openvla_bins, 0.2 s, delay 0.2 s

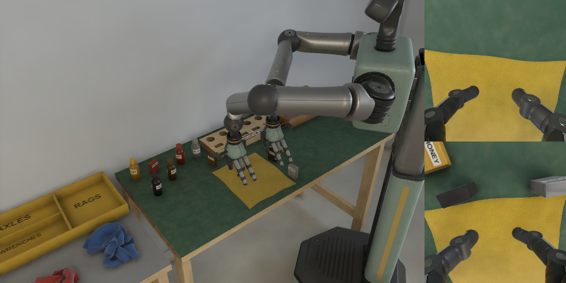R 260 53 1648, 6 83 56, 49 46 -74, 42, tips 0 -31 145, 23 103 129, 0 29 146, -23 103 129. L 95 119 1567, 5 82 56, -54 -45 71, 41, tips 0 30 145, 23 -102 129, 0 -28 146, -23 -103 129. Base. Camera 1083, -6 -82 -57

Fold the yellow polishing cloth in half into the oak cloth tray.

129 143 138 128 128 128 86 128 128 128 128 128 128 128 128 128 128 128 128 129 143 138 128 128 128 84 128 128 128 128 128 128 128 128 128 128 128 128 128 128 128
